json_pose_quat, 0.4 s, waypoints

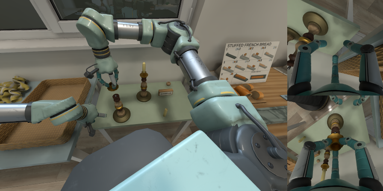R 487 -74 1000, 0 0 -100, 99 11 0, 23, tips 0 -18 146, 18 10 146, -17 11 146. L 455 56 852, 40 -19 -90, -41 84 -36, 50, tips 0 33 147, 29 -17 147, -29 -16 147. Base. Head -29 48. Camera 95 -38 1319, 59 -32 -74, -48 -88 0
{"right": {"position": [0.487, -0.074, 1.000], "rotation": [0.000, -0.665, -0.746, 0.001], "gripper": 0.023, "thumb": [0.000, -0.018, 0.146], "index": [0.018, 0.010, 0.146], "middle": [-0.017, 0.011, 0.146]}, "left": {"position": [0.455, 0.056, 0.852], "rotation": [0.173, -0.246, 0.943, -0.146], "gripper": 0.050, "thumb": [0.000, 0.033, 0.147], "index": [0.029, -0.017, 0.147], "middle": [-0.029, -0.016, 0.147]}, "base": [0.000, 0.000, 0.000], "head": [-0.501, 0.835]}

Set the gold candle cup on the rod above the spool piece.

{"right": {"position": [0.486, -0.074, 0.963], "thumb": [0.000, 0.013, 0.126], "index": [-0.019, -0.012, 0.114], "middle": [0.020, -0.011, 0.113]}, "left": {"position": [0.455, 0.057, 0.852], "thumb": [0.000, 0.034, 0.147], "index": [0.029, -0.018, 0.147], "middle": [-0.029, -0.017, 0.147]}, "head": [-0.499, 0.835]}
